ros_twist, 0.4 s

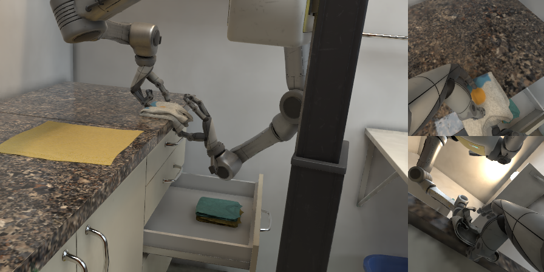R 358 -223 403, 95 19 24, -23 -4 97, 100, tips 12 10 133, 26 124 130, 6 128 133, -13 126 127. L 432 -206 451, -51 -37 -77, -82 -4 56, 33, tips 13 -17 134, 16 -85 135, 7 -47 80, -11 -44 71. Base. Camera -152 1000 742, 31 -91 -28, -93 -35 8

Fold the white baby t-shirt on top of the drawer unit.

right_twist: {linear: {x: -0.020, y: -0.004, z: 0.014}, angular: {x: 0.01, y: -0.03, z: 0.02}}
right_gripper: {position: 0.100}
right_thumb: {thumb_x: 0.000, thumb_y: 0.000, thumb_z: 0.000}
right_index: {index_x: 0.000, index_y: 0.000, index_z: 0.000}
right_middle: {middle_x: 0.000, middle_y: 0.000, middle_z: 0.000}
right_ring: {ring_x: 0.000, ring_y: 0.000, ring_z: 0.000}
left_twist: {linear: {x: 0.000, y: 0.000, z: 0.000}, angular: {x: 0.00, y: 0.00, z: 0.00}}
left_gripper: {position: 0.033}
left_thumb: {thumb_x: 0.000, thumb_y: 0.000, thumb_z: 0.000}
left_index: {index_x: 0.000, index_y: 0.000, index_z: 0.000}
left_middle: {middle_x: 0.000, middle_y: 0.000, middle_z: 0.000}
left_ring: {ring_x: 0.000, ring_y: 0.000, ring_z: 0.000}
cmd_vel: {linear: {x: 0.000, y: 0.000}, angular: {z: 0.000}}
